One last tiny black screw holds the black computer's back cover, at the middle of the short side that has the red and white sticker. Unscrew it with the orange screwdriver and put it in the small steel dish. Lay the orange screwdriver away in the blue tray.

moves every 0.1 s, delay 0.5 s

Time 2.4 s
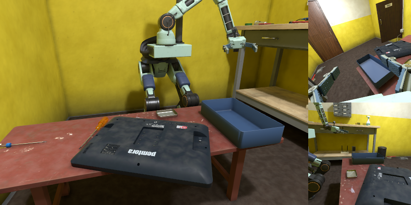C521 R623528525484524404402506518138e594434602

hold
R498504496501501499500
R496509489504502498490
R491519477508505494500
R486529464512509490482
R483535453515513486500
R482533450516514483491
R480530447515515479500
R480525445514516477489
R477519443512517477500
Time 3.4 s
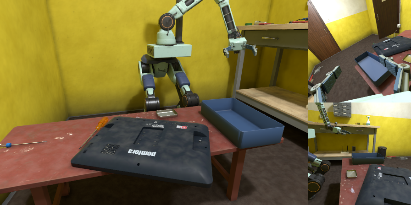C521 R620534518480533408404511525124e594434598

R475513443509517477490
R471509443507517477500
R468505444505517477491
R464501448503516479500
R460499450502516481492
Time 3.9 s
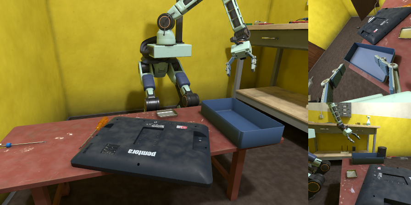C521 R609551489474563427424533556103e591433573

R456499454501516482500
R451498456500516483493
R448497461499515484500
R447497465499514485494
R442497468499515486500
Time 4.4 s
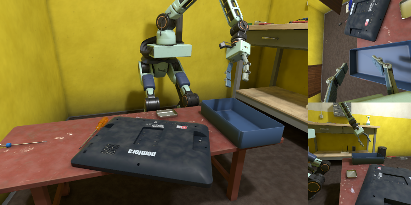C521 R591554459482579441465551579087e577431550

R441498473498515486494
R441498479498514487500
R438499483498514488494
R436500487498515488500
R437502491498514488494
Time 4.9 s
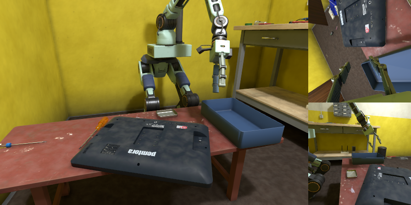C521 R562553438490583445507556583070e558430535

R436502496498514489500
R437504501498514489493
R437505505498514489500
R434507509498515489494
R438507513498514489500
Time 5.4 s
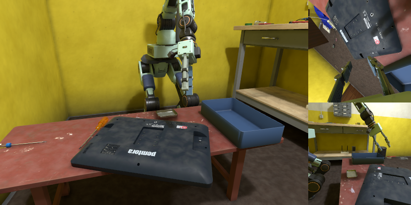C521 R528553428495582444543553573057e535429526

R439509518498514489500
R440510523498515489500
R443512526498515489500
R443514530498516489500e458507516
R447516534498515489500e461508518
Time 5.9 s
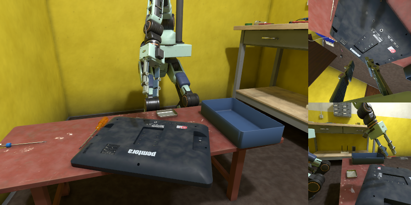C521 R493556431496581441571544555042e508430526

R452517537497515489500e461510520
R453521541497516489500e460512522
R459525542498515489500e463515521
R464528543498515488500e465518521
R469534542498515489500e468524517
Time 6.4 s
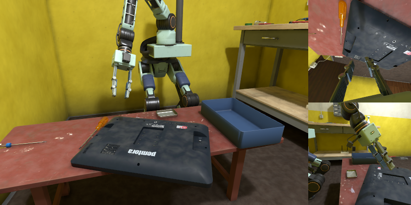C521 R461562446495579439591528530042e481433534

R477541536498513491500e473530509
R486539525499509494500
R493529512500505497500
R499516503
R500507500
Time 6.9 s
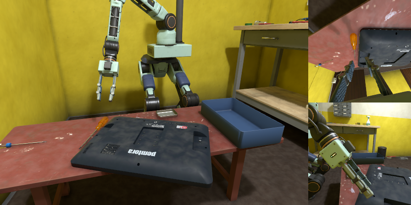C521 R438575469494577437600508500042e461440546

hold
R500500500
hold
R500503498
R500510495
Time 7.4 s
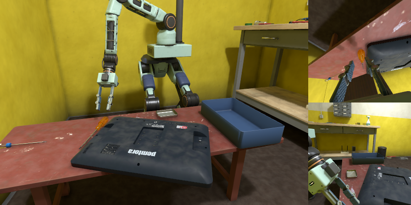C521 R434591478493577436599500488042e451454548

R500515492500501500500
R500516490
R499515489
R499513490
R499513490
R499512491
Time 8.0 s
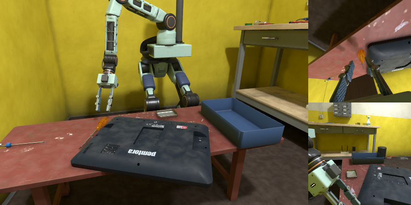C521 R433593477493577436599500488042e451456546

R499510492
R499506495
R499503497
hold
hold
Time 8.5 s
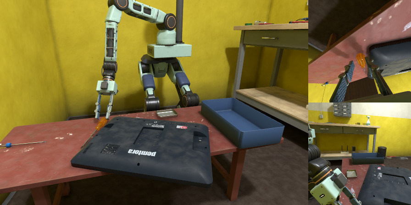C521 R433601471492577436599500488042e451464542

R501500500500500500460
R500500500500500500460
R500500500500500500460
hold
hold
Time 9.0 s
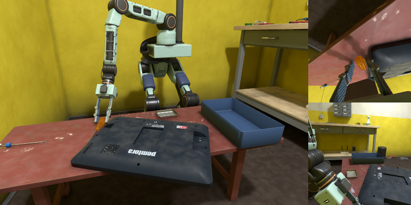C521 R432604469492577436599500487042e451468541

hold
hold
hold
R500491500
R502480499
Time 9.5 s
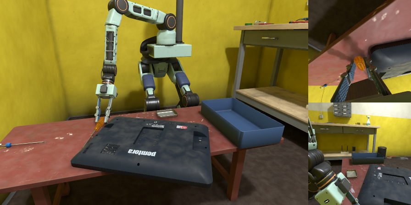C521 R433604469492577436599500487032e451468541

R507464495500502498500
R513453492500504494500
R520447489500509487500
R526447486499513481500
R531451482500515479500
R534454480500515478500
R539456478501514479500
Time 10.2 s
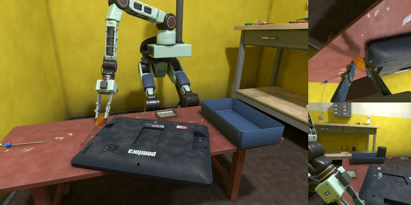C521 R434596468492577437599499486032e453460542

R540460477501514480500
R543462475502514480500
R545465475502513480500
R546468474503514481500
R546471474504514481500
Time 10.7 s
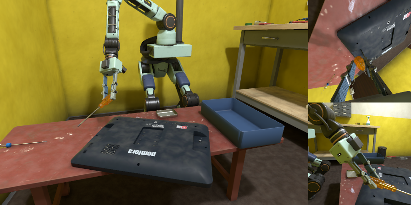C521 R449568459502578438587468463032e452443555

R549472473504514481500
R549474472504514481500
R550478472505514481500
R550480472506514480500
R550483472507515480500
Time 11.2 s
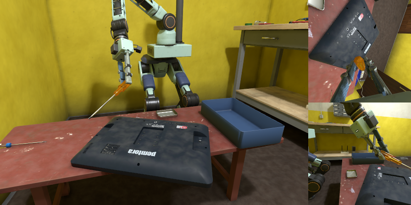C521 R472548446514578439557443441032e458436555

R551485471508516479500
R553488470510517478500
R551493471511517477500e522515473
R548498474512517477500e518519474
R544502476513518477500e518521475
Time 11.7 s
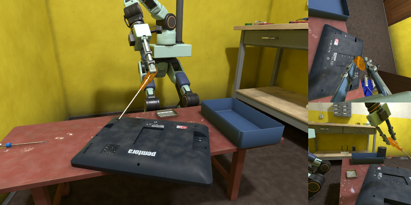C521 R499535430527577442515437424032e469433543

R540507478514518477500
R533512481514517478500
R524517486512514482500
R519520490510511487500
R510517494505506494500
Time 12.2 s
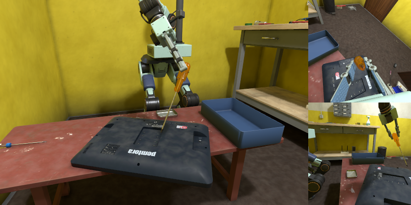C521 R527530414541574447466459416032e482439528

R503512498501502498500
R500505499
R500502500
hold
hold
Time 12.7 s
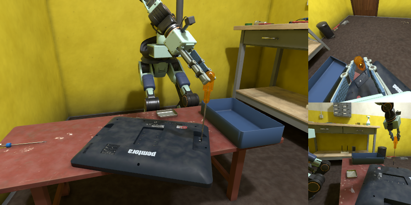C521 R544537404553569451434498425032e490453517

hold
hold
hold
hold
hold
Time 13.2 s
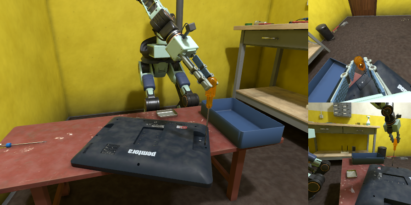C521 R545540403554569451433500426032e490456516

R502501503
R504503506
R504504506
R503505504
R502506503
R501507501
R500506500
R500505500
R500504500
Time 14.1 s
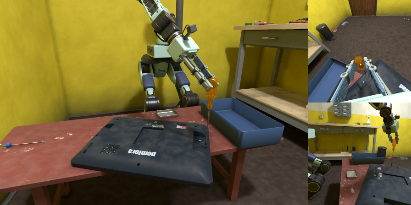C521 R546542405554569451433500426032e490455516

R500504500
R500503500
R500502500
hold
hold
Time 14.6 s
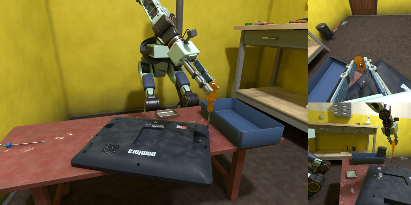C521 R547545406554569451433500426032e490456516

R500503501502500502500
R500503501504500505500
R501503503506500508500
R501503503508500510500
R502503504509500512500
R502503504509500512500
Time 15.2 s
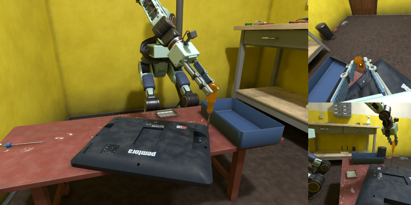C521 R547546406554569451433500426032e490457515

R502503505508501512500
R501503505509501512500
R501503506509501512500
R501503506508501512500
R502503506508501512500
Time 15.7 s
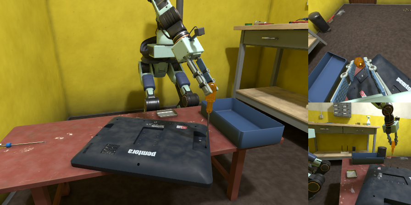C521 R547546407544580459433498426032e503452513

R502503506508501512500
R502503506508502512500
R501503506508502512500
R501503505507501510500
R501502504505501507500
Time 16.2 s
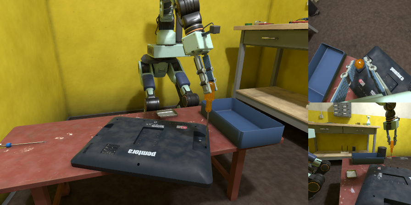C521 R548546409525593472433495426032e519453511

R500499503503501504500
R500496502
R500493501
R499492501
R496494503
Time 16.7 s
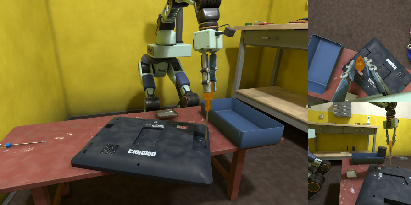C521 R548546411505599484433491426032e531464508

R493496506
hold
hold
hold
hold
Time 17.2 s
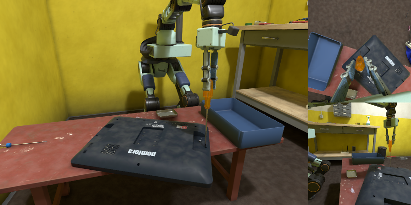C521 R548544412501599487433491427032e533466508

hold
hold
hold
hold
hold
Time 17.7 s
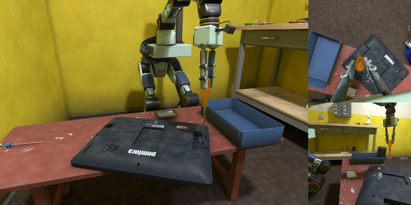C521 R547543414501599487433491427032e532461509

R500500502499477503500
R500500503499454507500
R500500503499447508500
R500501503500448507500e490499499
R499501502500447507500
R498500502500447507500
R498501502499447507500
R499500501499445507500
R499500500499445507500
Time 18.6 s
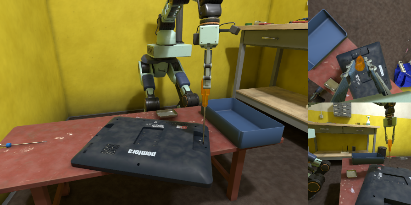C521 R547543415501599486482486403032e531459510

R498500500499446508500
R498500500499446508500
R499500499499446508500
R498501499499447507500
R499500498499447507500
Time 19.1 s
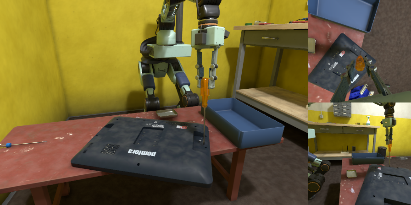C521 R546544416502599486575489434032e526458509

R499499498499446508500
R499499498499446508500e494507498
R499499498499447508500
R500500497499450507500
R501500498499470504500
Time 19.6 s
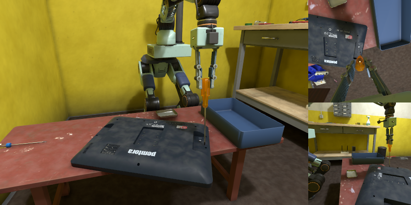C521 R545544415502599486595502530032e523459509

R500500499499490501500
hold
hold
R500500501500500500500
hold
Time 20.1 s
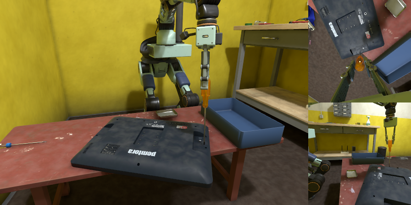C521 R545544414502599487523513596032e521463508

R500499500
hold
hold
R501500494500498500500
R501501490500496501500
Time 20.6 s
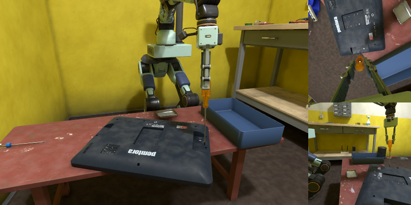C521 R545544414502599486515514598032e520463508

R501502493500494501500
R500501498499494501500
hold
R500500500500499500500
hold
